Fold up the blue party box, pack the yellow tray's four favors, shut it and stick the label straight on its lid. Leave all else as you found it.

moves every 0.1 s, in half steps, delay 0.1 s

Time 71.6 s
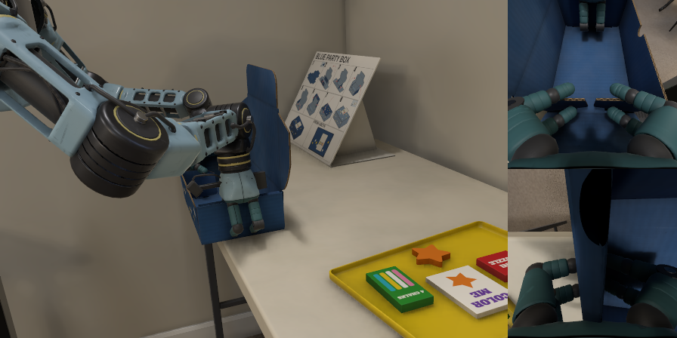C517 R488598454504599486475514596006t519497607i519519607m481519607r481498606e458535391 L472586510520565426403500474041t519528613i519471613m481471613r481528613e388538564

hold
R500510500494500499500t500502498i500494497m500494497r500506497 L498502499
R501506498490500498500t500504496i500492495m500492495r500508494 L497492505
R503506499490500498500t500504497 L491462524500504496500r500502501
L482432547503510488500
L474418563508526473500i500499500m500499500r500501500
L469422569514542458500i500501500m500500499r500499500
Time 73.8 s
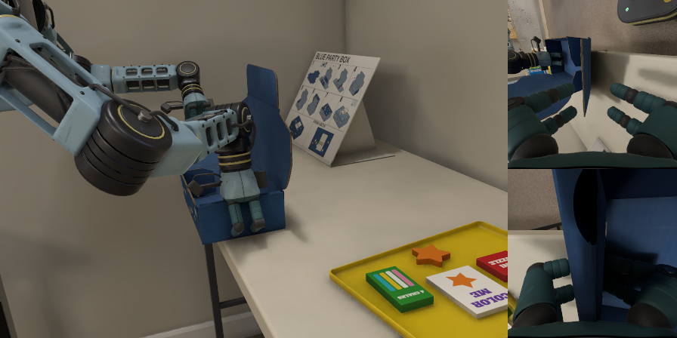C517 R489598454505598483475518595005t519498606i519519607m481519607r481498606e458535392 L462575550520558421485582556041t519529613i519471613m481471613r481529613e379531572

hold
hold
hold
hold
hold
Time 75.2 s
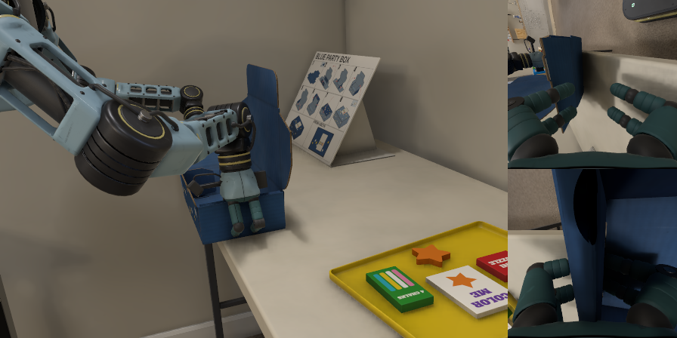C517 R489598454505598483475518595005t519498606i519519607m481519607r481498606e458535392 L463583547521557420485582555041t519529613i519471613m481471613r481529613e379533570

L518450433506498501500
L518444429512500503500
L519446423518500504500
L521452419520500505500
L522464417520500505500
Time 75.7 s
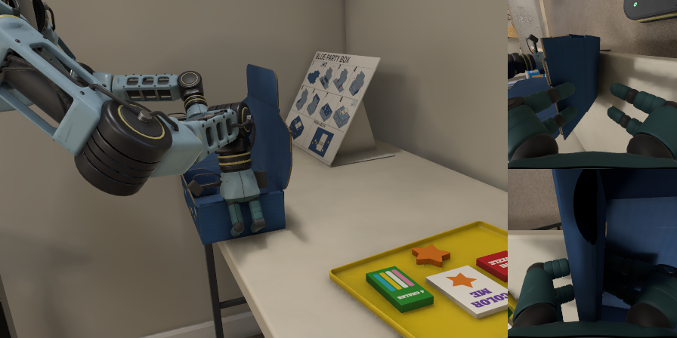C517 R489598454505598483475518595005t519498606i519519607m481519607r481499606e458535392 L466573532520564426483577561041t519529613i519471613m481471613r481529613e380531572

L523476415522500506500
L523492415526500506500
L523506420533500509500
L518518429547500513500
L514526442561500516500
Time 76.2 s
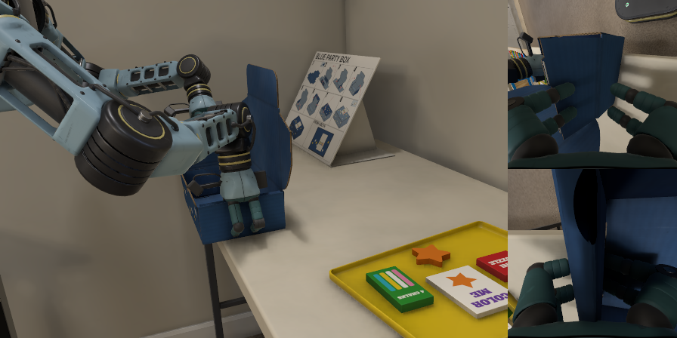C517 R489598454505598483475518595005t519498606i519519607m481519607r481499606e458535392 L471571515516578440479562575041t519529613i519472613m481472613r481529613e391533568

L510528460573500519500
L506530478576500521500
L503532493573500519500i500499501
L500536500563500517500m500499501
Rr500508493 L499546502544500510500
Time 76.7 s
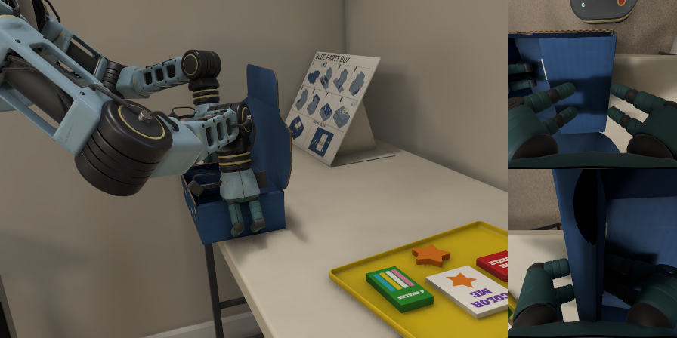C517 R489598454505598483475518595005t519498606i519519607m481519607r481499606e458535392 L473579510502599490473510596041t519529613i519471613m481472613r481529613e409533559

L498558504m500499501
L498568504
L496568503
L497550501
hold
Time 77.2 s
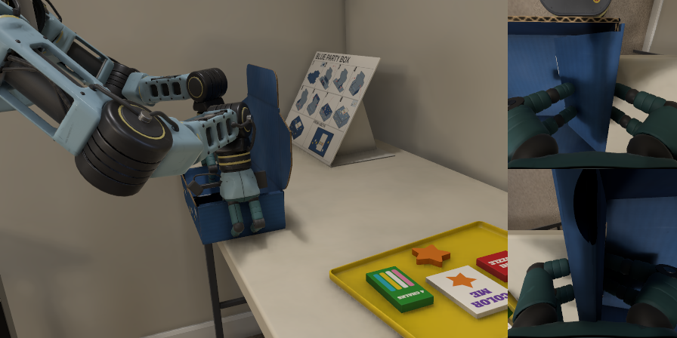C517 R489598454505598483475518595005t519498606i519519607m481519607r481499606e458535392 L472590511500600500473500596041t519529613i519471613m481471613r481529613e411535555

hold
hold
hold
L498508504t500497497r500497497
L497514505
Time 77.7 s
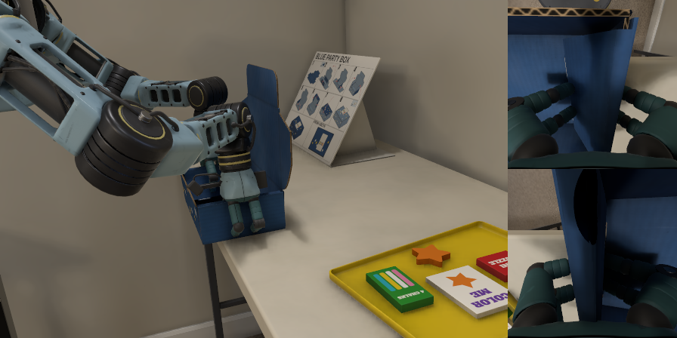C517 R489598454505598483475518595005t519498606i519519607m481519607r481499606e458535392 L472592511500600500473500596041t519528612i519471613m481471613r481528612e410535555

L497516505
L498514508t500497498r500497498
L498510508t500496499r500496499
L497508507t500496499r500496499
L497506507t500495500r500495500
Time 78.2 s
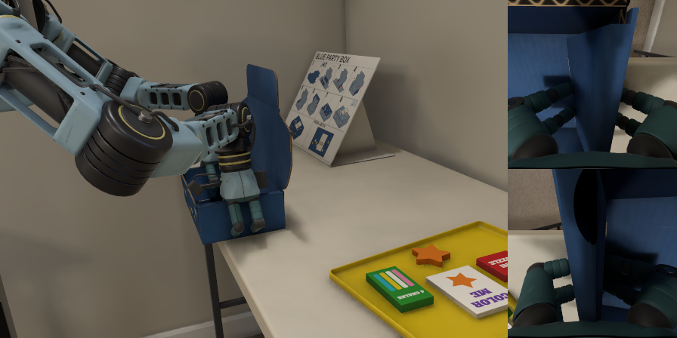C517 R489598454505598483475518595005t519498606i519519607m481519607r481499606e458535392 L472595512500600500473500596035t519523609i519471613m481471613r481523609e409536556

Lt500495500r500495500
L497504505t500495500r500495500
L497502505t500495500r500495500
L497502507t500500499r500495500
Lt500501500r500495500
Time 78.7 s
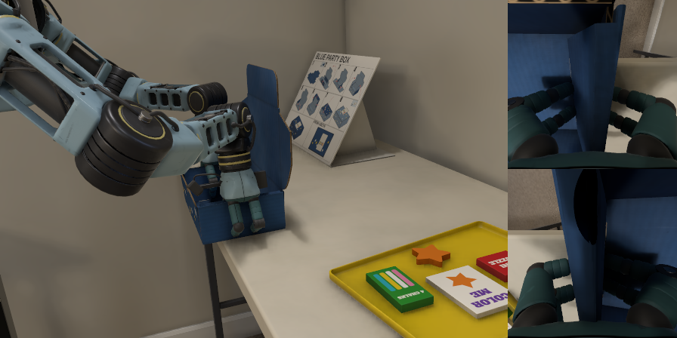C517 R489598454505598483475518595005t519498606i519519607m481519607r481499606e458535392 L472596513500600500473500596029t519516609i519471613m481470614r481516609e409536556

L497502505t500502500r500495500
L497502505t500499500i500501500m500501500r500500499
L497502505t500495498i500509497m500509497r500495496
L497504505t500492495i500516493m500517493r500490492
L497504507t500490493i500521489m500521489r500486489
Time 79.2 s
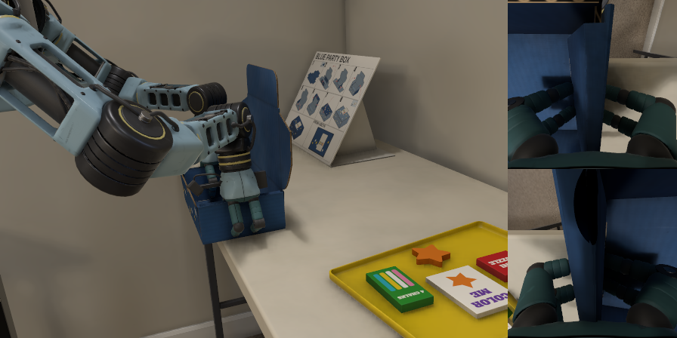C517 R489598454505598483475518595005t519498606i519519607m481519607r481499606e458535393 L471596514500600500473500596024t519513607i519473613m481473613r481512608e408535557

L497504507t500494495
Ri500492496 Lt500496497i500515492m500515492r500488491
L499500502i500509496m500509496r500491494
Lr500494496
Lt500491497i500507492m500507492r500487495
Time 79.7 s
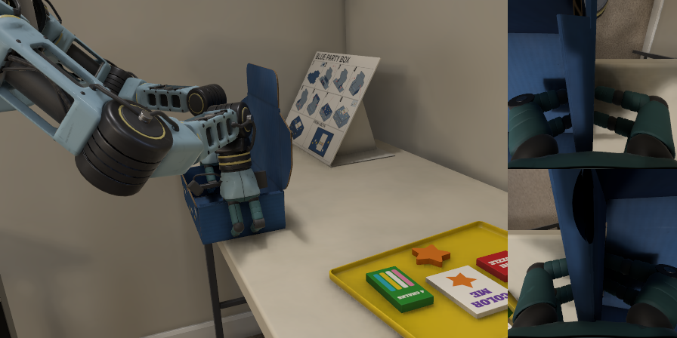C517 R489598454505598483475518595005t519498606i519519607m481519607r481499606e458535392 L471597515500600500473500596007t519509605i519485608m481485608r481506604e407536557

hold
hold
L499498497510502502500t500497500i500505495m500506495r500491496
Rr500508492 L500498496519502507500t500499500i500504496m500504496r500493497
L498502495521502508500i500503497m500503497r500494498
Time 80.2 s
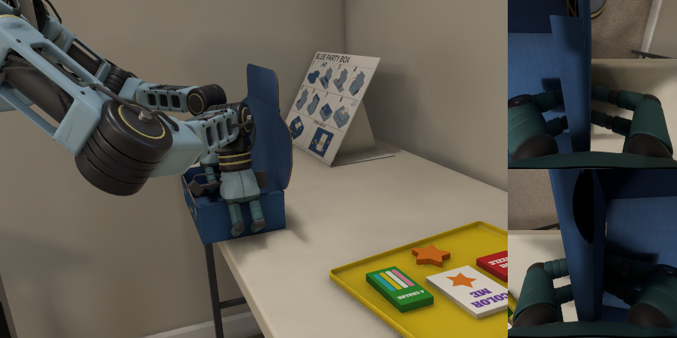C517 R489598454505598483475518595005t519498606i519519607m481519607r481499606e458535392 L471597516499600504473495596005t519504606i519483607m481483608r481503605e409535556

Rm500492496 L498506495517502506500i500504497r500495498
R496506498i500493496 L498510495t500499500i500503497
L498514495t500500501i500503498m500503498
L498518495i500502499m500502499r500495498
L498520495i500501500
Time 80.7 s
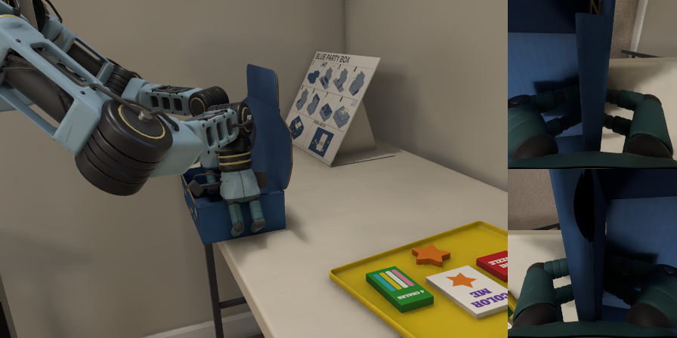C517 R489598453505598482475518595005t519498606i519519607m481519607r481499606e458535392 L471598516497599511473488596005t519505607i519483606m481483606r481504606e411536554

L498518495t500500499m500500501
L497516496m500500499r500496499
hold
Lm500501500
hold
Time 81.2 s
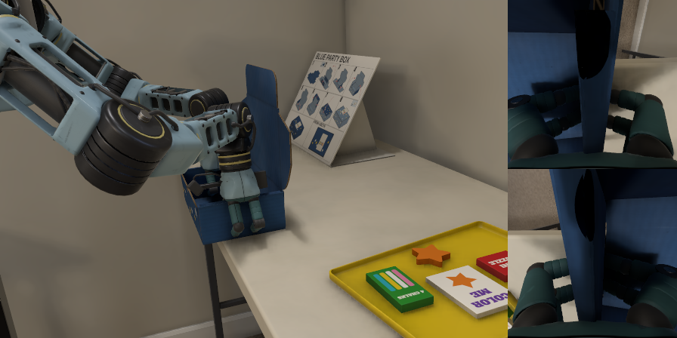C517 R489598453505598482475518595005t519498606i519519607m481519607r481499606e458535393 L471598516497599511473489596006t519506606i519483606m481483606r481504606e411536554

hold
Lt500500501i500500499
R498500499t500502498r500507493 L499506497t500498500i500503499m500503499r500494497
R501490498500500500500i500494497m500493497 L498492499502500501500t500498499i500503498m500503498r500493496
R498484504t500502499i500495497m500494497r500507494 L494482504500500500500
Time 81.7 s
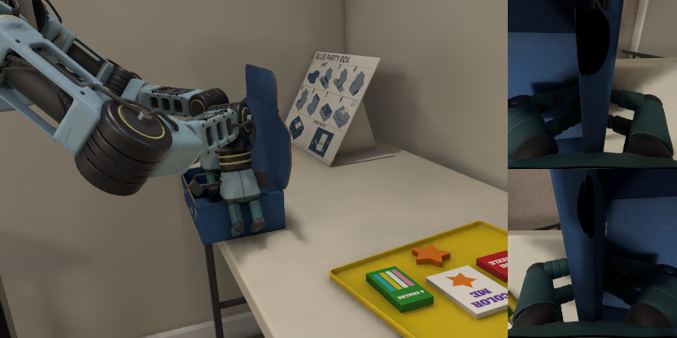C517 R489598453505598482475518595005t519497607i519519607m481519607r481499606e458535392 L471598516497599511473488596006t519505607i519483606m481483606r481504606e411536554

R491480509t500502499 L485478508
R475482519r500506494 L471480519i500504498m500504498
R458488533500498500500 L454488531
R444496544i500495498 L442496543m500504497
R437500550m500494497 L433500548500500500500
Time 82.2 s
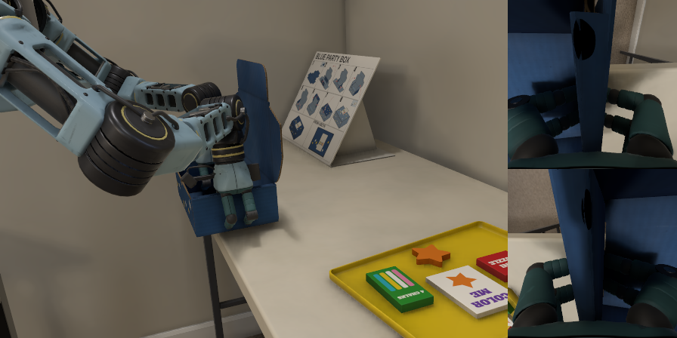C517 R483595458505598483475518595005t519497607i519519607m481519607r481499606e458536395 L464595521497599511473489596006t519505606i519482606m481482607r481504607e405535560

R439502549 L436500547
R448502539 L446502539502498501500i500505497
R463502527t500502498 L463502527
hold
L491500505
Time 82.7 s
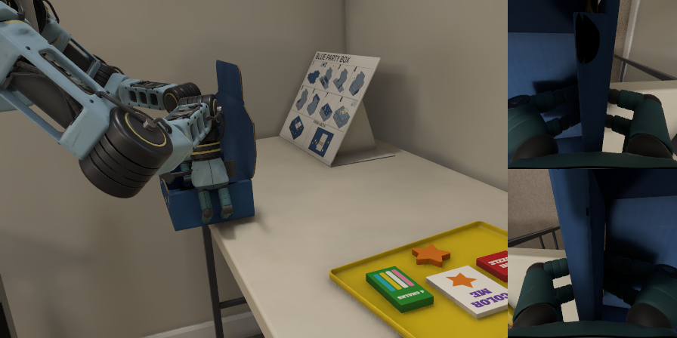C517 R474595466505598483475518595005t519497607i519519608m481520607r481499606e456538400 L454596529497599511472488595006t519505606i519483606m481482606r481504607e395532568

Lt500499500
hold
L496498498500502500500
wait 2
L499500497
hold
R499500497 Lr500494495
R497500496
L498498499
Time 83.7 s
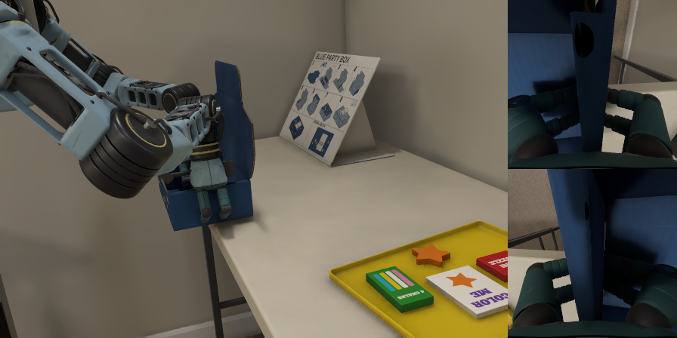C517 R473596466505598483474517595005t519497607i519519608m481520607r481499606e456538400 L454596529497599511472488595006t519504606i519482606m481482606r481503607e395532568

hold
hold
Rr500506495 B501500500
B507497502
B518491506
B530485511
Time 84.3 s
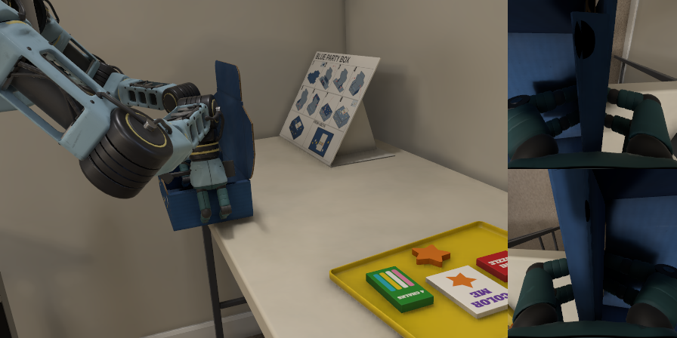C517 R475595466505598483474518595006t519497607i519519608m481520607r481499606e460538400 L455595529497599511472488595006t519504606i519482606m481482606r481503607e398532567

Ri500495497 B540481514
B547478515
B549477516
B548478516
B542481514
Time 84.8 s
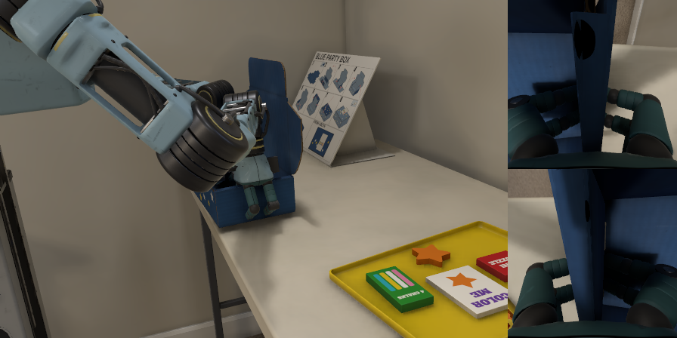C517 R501596468505598483469517593006t519497607i519519608m481520607r481499606e490538401 L478596529496599511467488593006t519504606i519482606m481482606r481503607e419532565

B534484511
B523489508
B511495504
hold
hold
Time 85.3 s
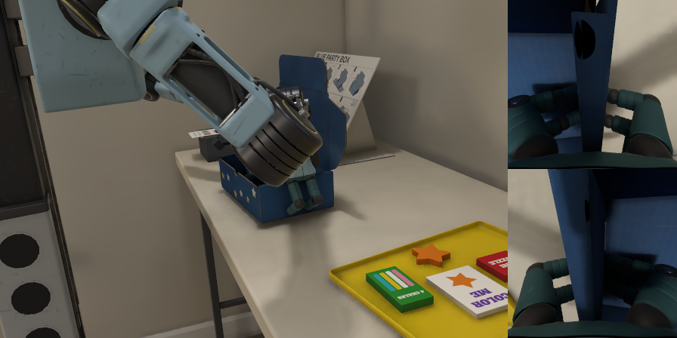C517 R516596469506598484466517592006t519497607i519519608m481520607r481499606e503538402 L491596530495599511464488592006t519504606i519482606m481482606r481503607e428532564

Lr500493494
hold
hold
hold
hold
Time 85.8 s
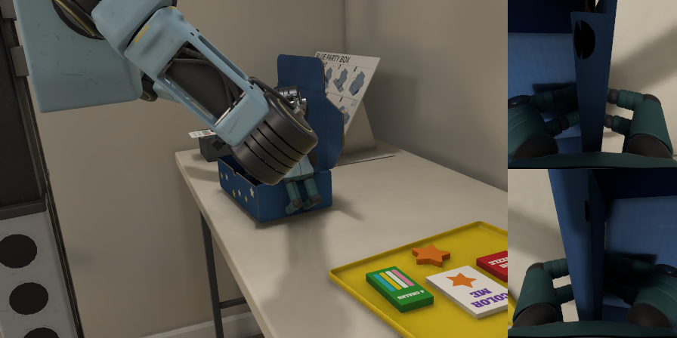C517 R515596470506598484466517592006t519497607i519519608m481520607r481499606e503538403 L490596530496599511464488592006t519504606i519482606m481482606r481503607e428532564

hold
hold
Li500505496
hold
hold
R498508499t500501499i500497498m500497498r500504497 L498506499500500500500t500500501i500503498m500503499r500496497
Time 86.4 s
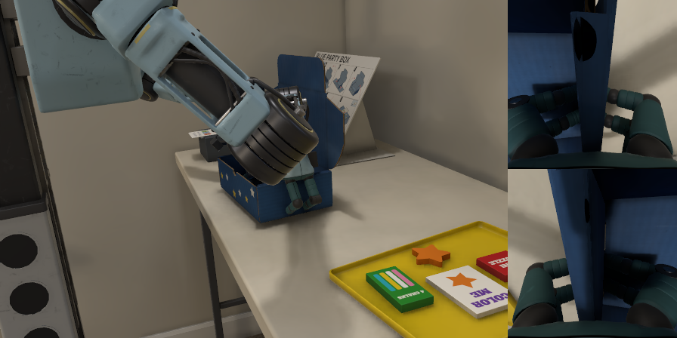C517 R515596470506598484466518592006t519497607i519519608m481520607r481499606e503538402 L490596530496599511464488592006t519504606i519482606m481482606r481503607e428532564

R498514499t500501500i500499500m500499500r500501500 L498514499t500500501i500501500m500501500r500499500
Rt500498500i500502500m500502500r500498500 Lt500502500i500498500m500498500r500502500
Rt500496500i500504500m500503501r500496500 Lt500504499i500497500m500496499r500504499
R499498497t500489500i500506502m500505503r500488500 L499498497t500511500i500494503m500494502r500511500
R498494499t500479502i500515510m500517512r500478502 L499494497t500518502i500485510m500487509r500521501
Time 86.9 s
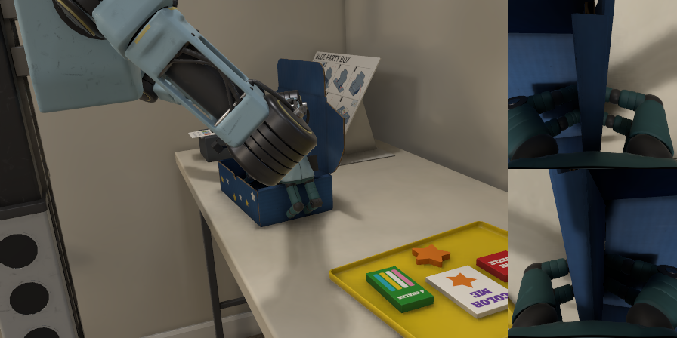C517 R515597470506598483466518592014t519492607i519523608m481523609r481494607e503539403 L490598530496599511464488592014t519509607i519479607m481478607r481508607e428533564

R498492499t500483502i500510508m500517512r500481502 L499490497m500491508r500517503
R497484501504500502500i500504502m500513508 L502482496498500499500t500510502i500496503m500497502
R494462508518498509500i500501499m500512505 L505458494489500495500m500502498r500505501
R490428515532496513500i500497497m500512503 L510424494477500491500i500503497m500504496
R490388513530496512500i500496497m500500499r500499501 L504386495479502492500i500504496
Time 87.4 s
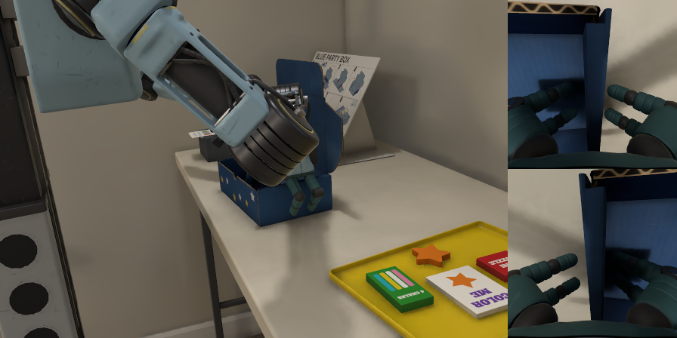C517 R514591471503600492465508593038t519475609i519529613m481538619r481475609e504538399 L491591529498600506463494593038t519525610i519471613m481473612r481525610e427531566

R494366495517500506500t500499500i500496496m500491493e532464475 L495364502
R505374458505508503500m500489491e546442455 L475368526
R519400418502522501500m500491492e547422420 L457384553i500501499
R535438384499554502500e524424385 L442408574
R549468364499584502500m500498498e493438370 L435424586
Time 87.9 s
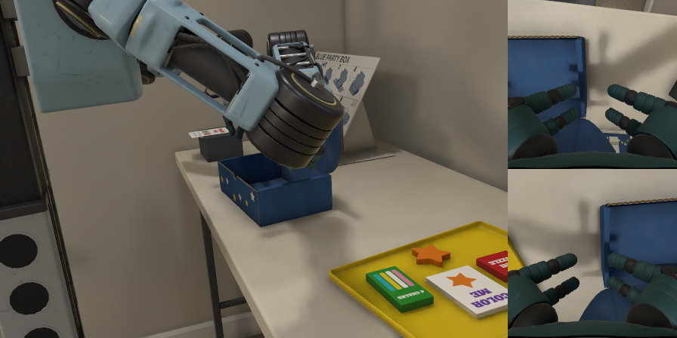C517 R517567458500600501482499598034t519475609i519525609m481526610r481475610e511526386 L484564538501600500464500593035t519525610i519474610m481475610r481525610e420519574

R559484353499606502500 L434436593
R562492350499614502500 L436442598
R564494351497616501500 L442444603
R564494351497616501500 L447450601
R564494351498616499500 L464464571
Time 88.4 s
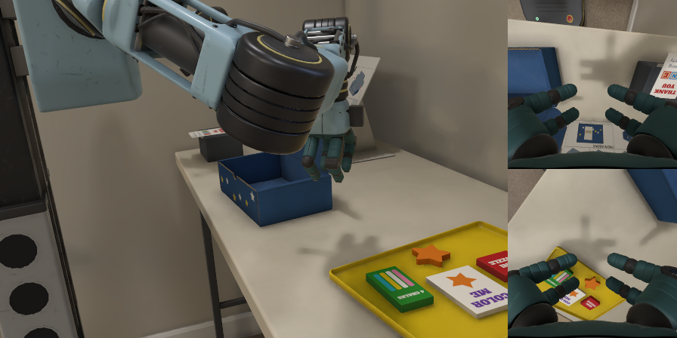C517 R530566430499600501555500584034t519475609i519525609m481526610r481475610e502514359 L473553557500600500464500593035t519525610i519474610m481475610r481525610e400496580

R564494351498612499500 L480480537
R563494353498594499500
R560494360498572499500
R542494403498542499500
R520494448498520499500
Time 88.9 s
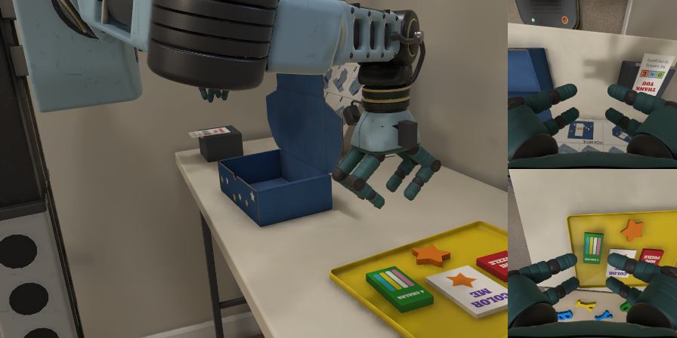C517 R543565401500600501594500534034t519475609i519525609m481526610r481475610e492498345 L471551562500600500464500593035t519525610i519474610m481475610r481525610e396491580

hold
hold
hold
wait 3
R497500501 L496500500
R496500503
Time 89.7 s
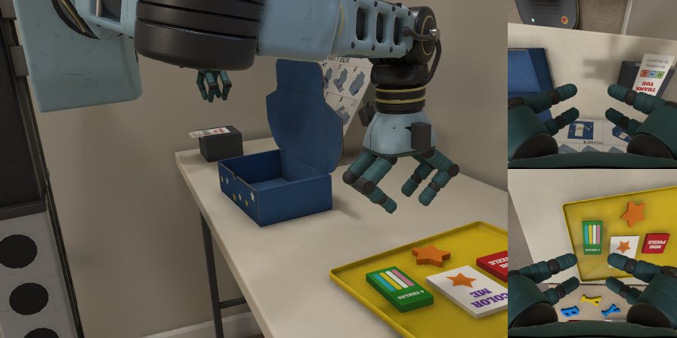C517 R544565399500600500595500531034t519475609i519525609m481526610r481475610e491497345 L471551562500600500464500593035t519525610i519474610m481475610r481525610e396491580

L496500500
hold
hold
hold
Lt500505507i500495507m500495507r500505507
Lt500517517i500483517m500482517r500518517
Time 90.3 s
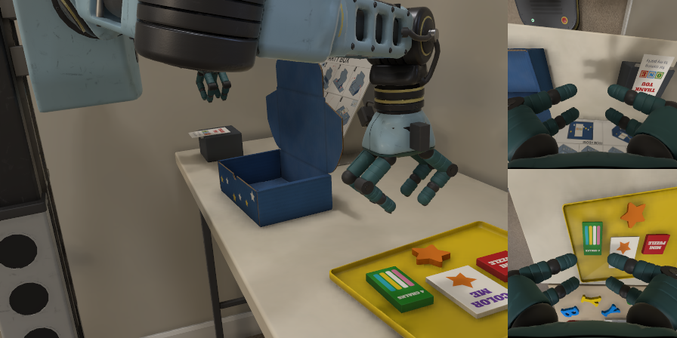C517 R543565399500600500595500531034t519475609i519525609m481526610r481475610e491497345 L470551562500600500464500593037t519526611i519473611m481474611r481526611e396490580

Lt500530520i500469520m500469520r500531520
Lt500533514i500469515m500469515r500531515
Lt500521505i500475506m500475506r500525506
Lt500511500
hold
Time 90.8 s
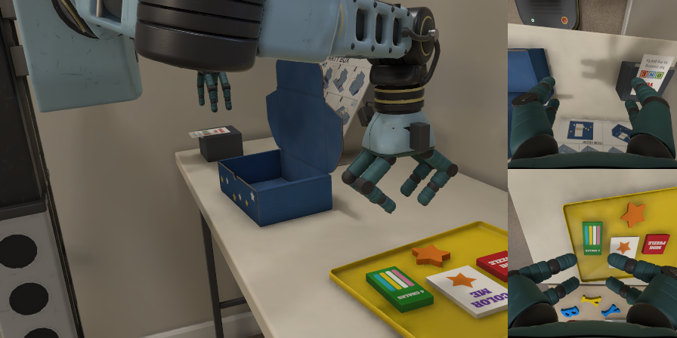C517 R543565399500600500595500531034t519475609i519525609m481526610r481475610e491497345 L470551562500600500464500593112t519565631i519435631m481435631r481565631e396490580

hold
Rt500500501i500501501
Rt500495507i500505507m500505506r500495506
Rt500483517i500518517m500517517r500482517
Rt500470519i500531520m500531520r500469520
Rt500467513i500531515m500531515r500469515
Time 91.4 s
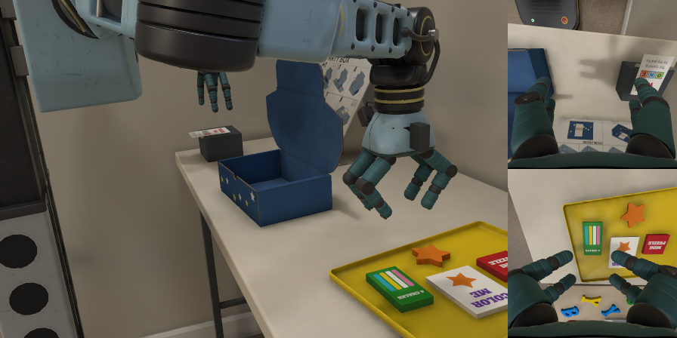C517 R543565399500600500595500531067t519458626i519541625m481541625r481459625e491497345 L470551562500600500464500593112t519566631i519434631m481434631r481566631e396490580

Rt500479506i500525506m500525506r500475506
Rt500489501
Rt500496500
hold
R498500499t500505500i500493500m500493500r500506500 Lt500494500i500506500m500506500r500493500
R498510499t500512500i500487500m500487500r500512500 Lt500488500i500512500m500512500r500487500
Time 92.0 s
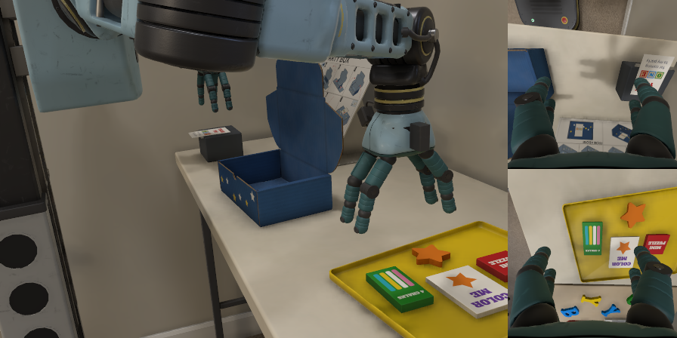C517 R543565399500600500595500531112t519434631i519566631m481566631r481434631e491497345 L470551562500600500464500593112t519566631i519434631m481434631r481566631e396490580

R498520499t500511500i500488500m500488500r500512500 Lt500488500i500511500m500511500r500488500
R498528499t500511500i500489500m500488500r500511500 Lt500488500i500511500m500511500r500489500
R498530499t500511500i500488500m500488500r500511500 Lt500488500i500511500m500510500r500488500
R498530499t500511500i500488500m500488500r500511500 Lt500488500i500511500m500511500r500488500
R497530501t500511500i500489500m500490500r500511500 Lt500489500i500510500m500510500r500489500
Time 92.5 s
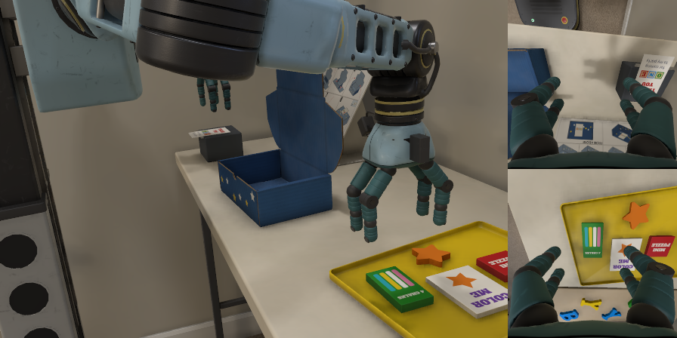C517 R543570399500600500595500531075t519454632i519546631m481545631r481453631e492499345 L470551562500600500464500593075t519544631i519453632m481452632r481546631e396490580

R497532501t500504500i500496500m500495500r500504500 Lt500488500i500510500m500510500r500489500
R496532500t500504500i500496500m500496500r500504500 Lt500488500i500511500m500510500r500488500
R498530499t500501500 Lt500488500i500511500m500511500r500488500
R497530501t500506499i500490499m500491499r500509499 Lt500488500i500511500m500511500r500488500
R497530501t500502500i500497500m500497500r500502500 Lt500495500i500512500m500512500r500488500
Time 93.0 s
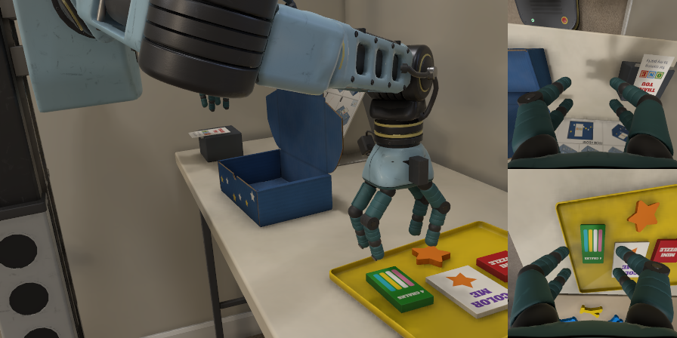C517 R543577399500600500595500531062t519461632i519539631m481539631r481459631e492502346 L470551562500600500464500593046t519528631i519466632m481465632r481531631e396490580

R497530501t500500499i500501500m500501500r500501500 Lt500495500i500511500m500512500r500494500
R498530499t500498500 Li500506500m500506500r500495500
R497530501 Li500503499m500503499r500497499
R498530499 Lt500495499i500507498m500507498r500491498
R498530499 Lt500499500i500502500m500503500r500499500
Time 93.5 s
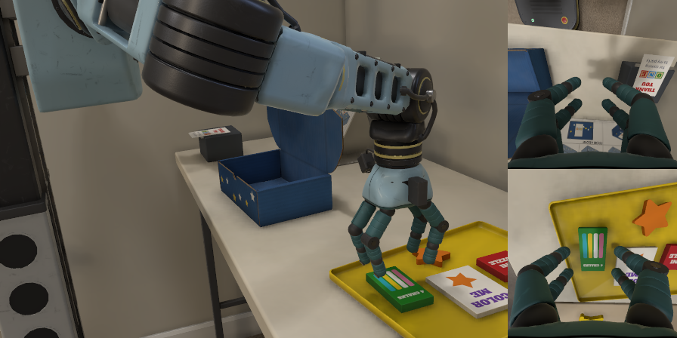C517 R543583400500600500595500531061t519461631i519538631m481538631r481462631e492506347 L470551562500600500464500593028t519521631i519477631m481477631r481522631e396490580

R498532499 Lt500501500i500501500m500501500
R497532501 Lt500502500
R498532499
R498528499
R498518499
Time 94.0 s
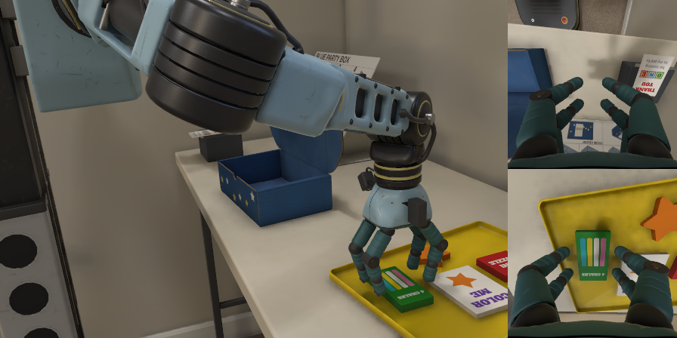C517 R543590400499600500595501531061t519461631i519538631m481538631r481462631e492509349 L470551562500600500464500593025t519521631i519479631m481479631r481521631e396490580

R498508499
hold
hold
hold
R500500500t500512500i500488500m500488500r500512500
R500502500
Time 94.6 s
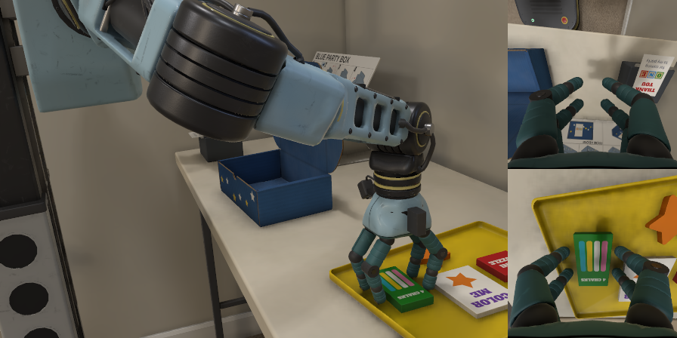C517 R543592399500600500595500531060t519462631i519538631m481538631r481462631e492510349 L470551562500600500464500593025t519521631i519479631m481479631r481521631e396490580

Rt500508500i500492500m500493500r500507500
R498502499t500501499i500496499m500496499r500504499
Rt500505499i500490498m500491498r500509498
R498498499t500507498i500487497m500487497r500513497 L498500499
R498488499
R496474503
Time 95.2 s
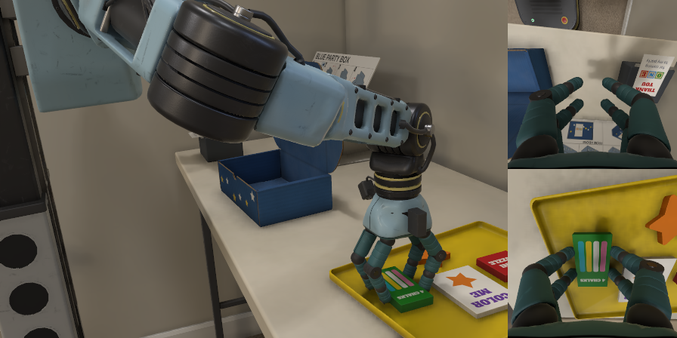C517 R543592399500600500595500531045t519469631i519531631m481531631r481469631e492510349 L470551562500600500464500593025t519521631i519479631m481479631r481521631e396490580

R491448514t500507499
R483430532
R467428569
R451438603
R442448625500498500500
